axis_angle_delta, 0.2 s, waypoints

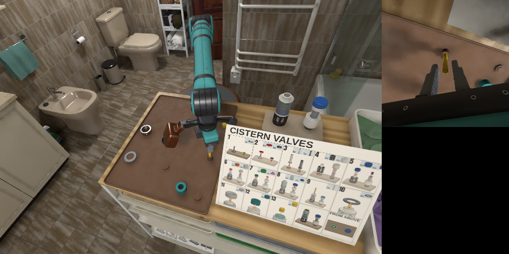R 841 -122 95, 0 0 -100, 100 5 0, 25. Base. Camera 1304 -191 737, -67 2 -74, 15 98 -11

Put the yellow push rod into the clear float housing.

position: 0.0 0.0 0.0; gripper: 0.3
base: 0.0 0.0 0.0
